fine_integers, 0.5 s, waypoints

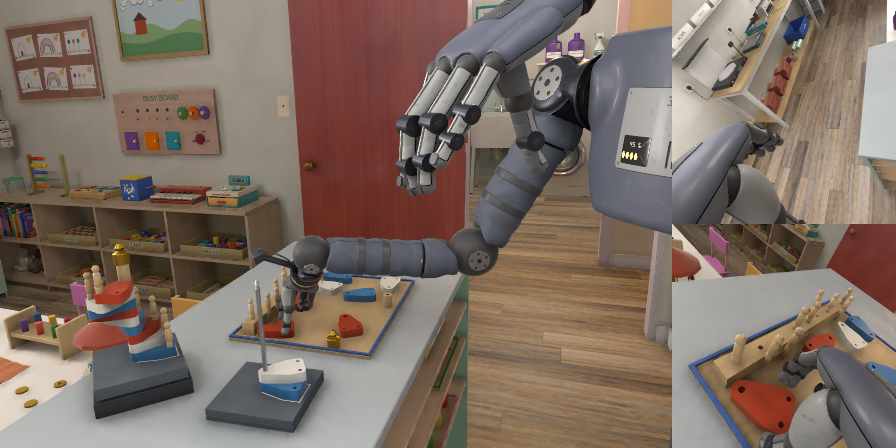R 546 -507 34, 25 -6 -97, -24 -97 0, 60, tips 15 9 124, 23 84 125, 7 85 125, -10 40 66, -22 39 60. L 519 178 466, 0 0 -100, -100 0 0, 96, tips 15 12 123, 21 -106 124, 4 -106 125, -13 -107 122, -28 -104 102. Base. Camera 760 546 541, -30 -92 -26, -95 32 -5
54639,-50667,3441,30608,-3687,4031,6025,1545,908,12396,2337,8394,12517,650,8473,12498,-1001,4021,6587,-2160,3868,5966,51941,17835,46557,22213,-22196,-2,9600,1512,1201,12308,2106,-10567,12423,400,-10621,12530,-1251,-10690,12154,-2811,-10439,10221,0,0,0

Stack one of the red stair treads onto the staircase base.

54654,-50668,2526,30601,-3682,4048,3054,1642,3908,11942,2284,6537,12365,558,6821,12268,-1001,4021,6387,-2060,3968,5767,51944,17842,46552,22218,-22202,6,9600,1512,1201,12308,2106,-10567,12423,400,-10620,12530,-1251,-10690,12154,-2811,-10439,10221,3,0,0
